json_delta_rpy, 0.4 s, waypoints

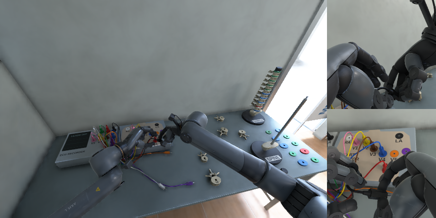R 553 30 146, -35 61 -71, 92 9 -37, 0, tips 16 34 107, 25 56 108, 6 44 64, -13 42 57. L 539 63 189, 37 -67 -65, -82 10 -57, 22, tips 17 -28 124, 25 -66 125, 6 -66 125, -13 -40 66. Base. Camera 137 3 668, 80 2 -61, 3 -100 0

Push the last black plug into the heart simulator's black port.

{"right": {"position": {"x": -0.1, "y": -0.2, "z": 0.2}, "thumb": {"thumb_x": 2.3, "thumb_y": 10.1, "thumb_z": -4.4}, "index": {"index_x": -0.9, "index_y": -9.2, "index_z": -4.7}, "middle": {"middle_x": 0.0, "middle_y": 0.0, "middle_z": -0.1}, "ring": {"ring_x": 0.2, "ring_y": -0.8, "ring_z": 0.4}}, "left": {"position": {"x": 7.3, "y": -19.0, "z": -19.5}, "rotation": {"roll": 0.2, "pitch": -1.3, "yaw": -1.1}, "grip": 0.09, "thumb": {"thumb_x": 0.0, "thumb_y": -6.0, "thumb_z": 0.0}, "index": {"index_x": -1.1, "index_y": 8.0, "index_z": 0.1}, "middle": {"middle_x": 0.0, "middle_y": 6.0, "middle_z": 0.0}, "ring": {"ring_x": -0.3, "ring_y": 0.0, "ring_z": -0.5}}}
